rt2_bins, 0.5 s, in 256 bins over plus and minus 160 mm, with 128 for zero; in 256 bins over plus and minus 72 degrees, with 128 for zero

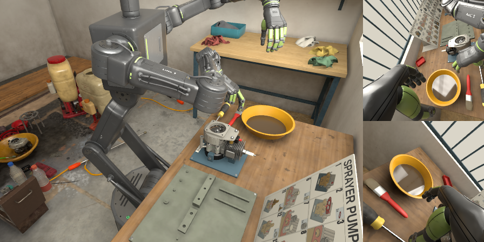R 391 58 935, 0 -9 -100, 99 -13 2, 87, tips 15 -4 124, 24 99 125, 6 98 125, -10 40 66, -21 39 60. L 507 199 1153, -1 0 -100, -37 93 0, 58, tips 15 -10 125, 21 -84 126, 4 -84 126, -13 -84 121, -27 -86 109. Base. Camera 446 -794 1476, -24 77 -60, 96 28 -2

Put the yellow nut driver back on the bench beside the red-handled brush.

0 146 47 168 131 128 153 17 128 128 128 128 128 128 128 128 128 128 128 128 128 128 128 128 128 128 128 128 128 99 128 128 128 128 128 128 128 128 128 128 128 128 128 128 128 128 128 128
